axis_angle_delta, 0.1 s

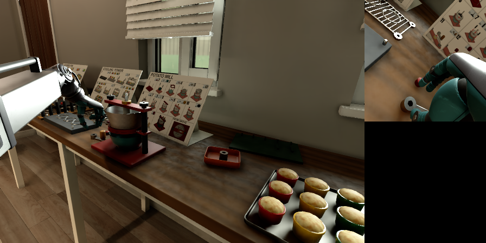R 671 523 64, 0 1 -100, 100 -6 0, 38, tips 15 21 122, 24 74 123, 6 75 123, -9 31 78, -19 32 70. Base. Camera 229 -182 331, 81 49 -30, 53 -85 4

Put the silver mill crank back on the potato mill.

position: 0.0 0.0 -0.7; rotation: -0.04 -0.03 1.00 1.5; thumb: 0.0 0.0 0.0; index: 0.0 0.1 0.0; middle: 0.0 0.1 0.0; ring: 0.0 0.0 -0.1; little: 0.1 0.1 0.0
base: 0.0 0.0 0.0
